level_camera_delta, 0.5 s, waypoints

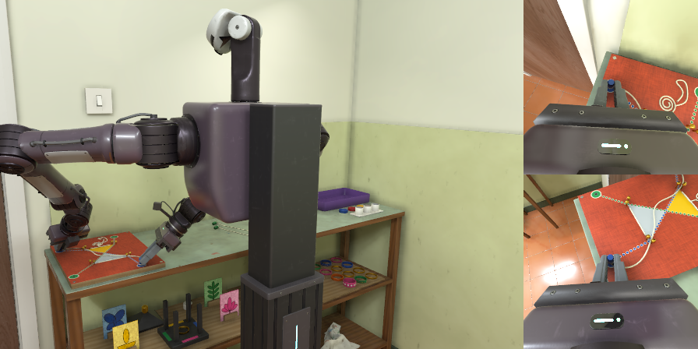R -349 490 1161, -69 69 -22, -31 0 95, 11. L -646 490 1255, -54 69 48, 66 0 75, 12. Base. Camera 525, 0 19 98, 100 -2 0

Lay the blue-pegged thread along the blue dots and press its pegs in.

R501502501500500498514 L500501499498501498517 B500500500
